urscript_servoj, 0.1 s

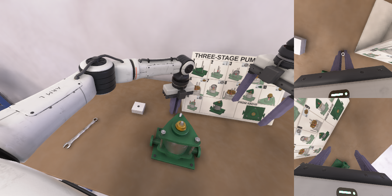R joints 119 33 -114 82 -65 86 100, 522 -201 179, 0 1 -100, -84 -55 0, 100. L joints 86 6 -95 53 90 -84 -98, 575 44 14, 0 -1 -100, 57 -82 0, 12. Torso joints 352. Base. Head 21 43. Camera 148 30 477, 69 26 -68, 36 -93 0
servoj([2.0710, 0.5734, -1.9914, 1.4304, -1.1371, 1.5042, 1.7426]) # right
rq_move(56) # right
servoj([1.5067, 0.1006, -1.6499, 0.9279, 1.5758, -1.4613, -1.7037]) # left
rq_move(231) # left
set_torso([0.352])
set_base([0.000, 0.000, 0.0000])
set_head([0.3656, 0.7430])

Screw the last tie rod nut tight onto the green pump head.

servoj([2.0715, 0.5741, -1.9913, 1.4316, -1.1372, 1.5040, 1.7432]) # right
servoj([1.5229, 0.1049, -1.6392, 0.9374, 1.5805, -1.4804, -1.6996]) # left
rq_move(255) # left
set_base([0.000, 0.000, 0.0002])
